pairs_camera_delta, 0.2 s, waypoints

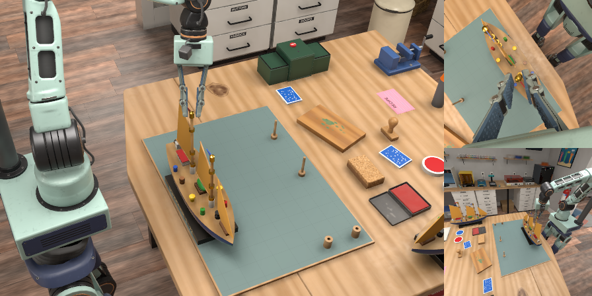R -77 -103 1461, -4 91 41, -100 -1 -9, 20. Base. Camera 1254, 3 -73 -69

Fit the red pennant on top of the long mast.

position x=+1 y=-22 z=-21 rotation rx=+0.0 ry=+0.1 rz=-0.2 | base forward=+0 left=+0 turn_left=+0.0
